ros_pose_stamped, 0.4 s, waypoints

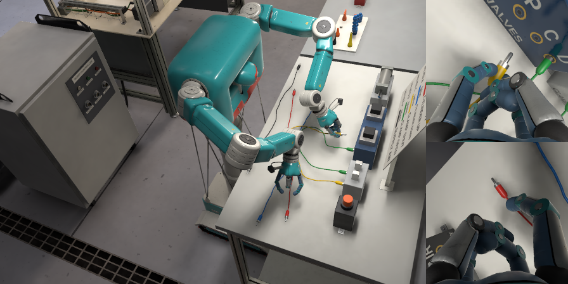R 420 -311 99, 12 -54 -84, -16 82 -55, 0, tips 0 16 98, 23 0 123, 0 -16 74, -23 0 123. L 502 57 79, 55 7 -83, 83 10 55, 0, tips 0 -16 98, 8 0 124, 0 16 74, -13 0 126. Base. Camera 754 -1122 1437, -41 52 -75, 88 45 -16
right_pose: {position: {x: 0.4199, y: -0.3111, z: 0.0994}, orientation: {x: -0.095, y: 0.954, z: -0.284, w: 0.033}}
right_gripper: {position: 0.0000}
right_thumb: {thumb_x: 0.0000, thumb_y: 0.0158, thumb_z: 0.0983}
right_index: {index_x: 0.0234, index_y: 0.0000, index_z: 0.1230}
right_middle: {middle_x: 0.0000, middle_y: -0.0160, middle_z: 0.0737}
right_ring: {ring_x: -0.0231, ring_y: 0.0000, ring_z: 0.1234}
left_pose: {position: {x: 0.5017, y: 0.0568, z: 0.0787}, orientation: {x: 0.634, y: 0.718, z: 0.216, w: 0.190}}
left_gripper: {position: 0.0000}
left_thumb: {thumb_x: 0.0000, thumb_y: -0.0157, thumb_z: 0.0979}
left_index: {index_x: 0.0081, index_y: 0.0000, index_z: 0.1240}
left_middle: {middle_x: 0.0000, middle_y: 0.0156, middle_z: 0.0741}
left_ring: {ring_x: -0.0132, ring_y: 0.0000, ring_z: 0.1263}
base: {forward: 0.0000, left: 0.0000, turn_left: 0.000}

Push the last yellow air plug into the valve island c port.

right_pose: {position: {x: 0.4199, y: -0.3106, z: 0.0997}, orientation: {x: -0.095, y: 0.953, z: -0.284, w: 0.033}}
right_thumb: {thumb_x: 0.0000, thumb_y: 0.0236, thumb_z: 0.0851}
right_index: {index_x: 0.0229, index_y: 0.0000, index_z: 0.1227}
right_middle: {middle_x: 0.0000, middle_y: -0.0174, middle_z: 0.0797}
right_ring: {ring_x: -0.0232, ring_y: 0.0000, ring_z: 0.1233}
left_pose: {position: {x: 0.5316, y: 0.0412, z: 0.0678}, orientation: {x: 0.678, y: 0.676, z: 0.204, w: 0.205}}
left_thumb: {thumb_x: 0.0000, thumb_y: -0.0230, thumb_z: 0.0848}
left_index: {index_x: -0.0082, index_y: 0.0000, index_z: 0.1143}
left_middle: {middle_x: 0.0000, middle_y: 0.0172, middle_z: 0.0794}
left_ring: {ring_x: 0.0028, ring_y: 0.0000, ring_z: 0.1183}
base: {forward: -0.0001, left: 0.0000, turn_left: 0.000}
